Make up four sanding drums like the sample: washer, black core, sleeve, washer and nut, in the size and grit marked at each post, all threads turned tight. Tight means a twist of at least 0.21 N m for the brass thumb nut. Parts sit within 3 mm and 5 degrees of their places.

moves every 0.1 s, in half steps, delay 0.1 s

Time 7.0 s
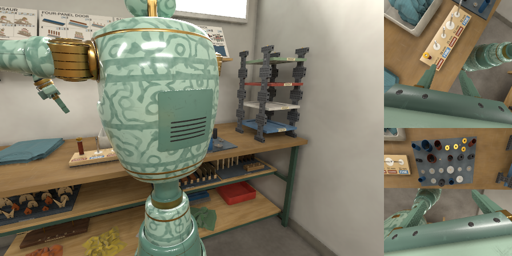C515 R520502540500600501583499555110e466473506 L357538475533591526562500422056e346483390

B488468451
B485462443
B483457435
B481454429
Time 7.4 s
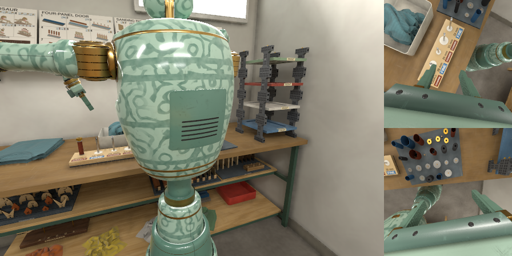C515 R553502536500600501591499542110e497473510 L382538496537591521550500413056e360483415

B480451426
B480450425
B480450425
B480452427
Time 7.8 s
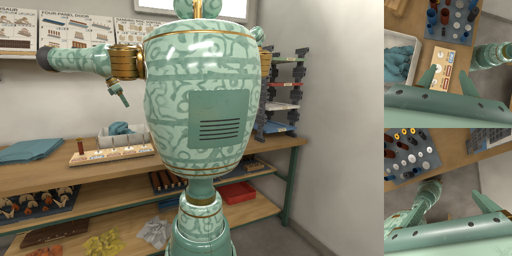C515 R600502521500600501598500522110e539473508 L424538518540591513530500405056e384483445

B481454431
B483458437
B486463444
B488469453
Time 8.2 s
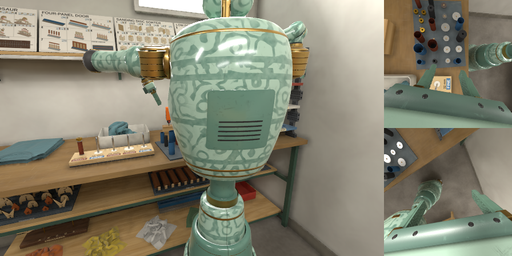C515 R638502499500600501600500502110e574473499 L465538530542591505511500401056e410483465

R494498500 B491476463
B494483474
B497490486
hold
